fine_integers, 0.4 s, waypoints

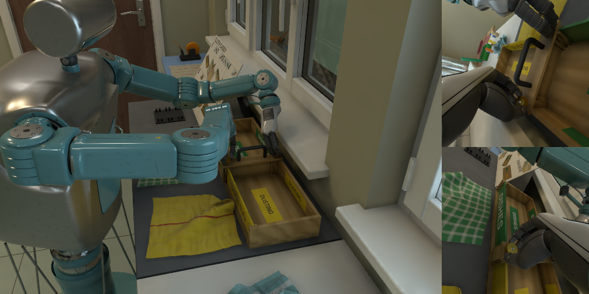R 464 157 97, 0 0 -100, 31 95 0, 20, tips 15 30 124, 22 65 126, 4 65 125. L 626 193 100, 32 -7 -95, 21 98 0, 18, tips 16 -29 124, 22 -64 126, 4 -60 124. Base. Camera 447 -845 735, 0 86 -51, 100 -2 -2
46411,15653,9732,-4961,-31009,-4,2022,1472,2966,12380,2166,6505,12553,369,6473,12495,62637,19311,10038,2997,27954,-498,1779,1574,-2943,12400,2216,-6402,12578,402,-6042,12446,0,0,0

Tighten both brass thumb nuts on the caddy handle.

46435,15619,9759,-4960,-31006,0,3144,1474,2357,12399,2119,7085,12551,370,7067,12505,62626,19271,9790,3011,28010,-464,3013,1606,-2294,12406,2173,-7054,12583,390,-6960,12510,-3,1,0
